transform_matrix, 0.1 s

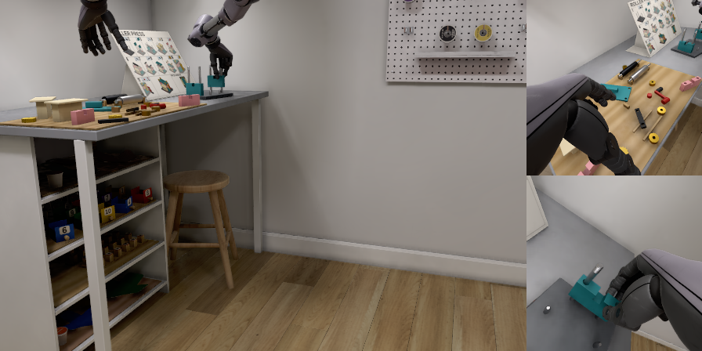R 414 -521 885, 1 -3 -100, 12 -99 3, 11, tips 15 33 124, 22 60 125, 5 59 125, -12 43 56, -28 40 51. L 159 199 1003, -11 -40 -91, -98 21 3, 96, tips 15 12 123, 26 -105 124, 5 -106 125, -16 -106 122, -40 -102 103. Base. Camera -1013 1113 998, 58 -78 -24, -81 -59 -1
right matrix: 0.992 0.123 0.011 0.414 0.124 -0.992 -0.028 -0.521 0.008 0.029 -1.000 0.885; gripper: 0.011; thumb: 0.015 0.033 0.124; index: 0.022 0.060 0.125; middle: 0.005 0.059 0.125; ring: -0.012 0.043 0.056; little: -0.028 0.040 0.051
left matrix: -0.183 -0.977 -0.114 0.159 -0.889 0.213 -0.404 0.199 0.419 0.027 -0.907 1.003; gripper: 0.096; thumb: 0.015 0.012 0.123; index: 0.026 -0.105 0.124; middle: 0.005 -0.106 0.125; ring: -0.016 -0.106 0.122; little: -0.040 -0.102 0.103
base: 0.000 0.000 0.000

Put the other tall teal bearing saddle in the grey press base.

right matrix: 0.992 0.123 0.014 0.414 0.123 -0.992 -0.027 -0.520 0.011 0.029 -1.000 0.868; gripper: 0.000; thumb: 0.017 0.052 0.118; index: 0.021 0.051 0.121; middle: 0.005 0.046 0.119; little: -0.028 0.041 0.051
left matrix: -0.183 -0.977 -0.114 0.159 -0.889 0.214 -0.405 0.199 0.419 0.028 -0.907 1.003
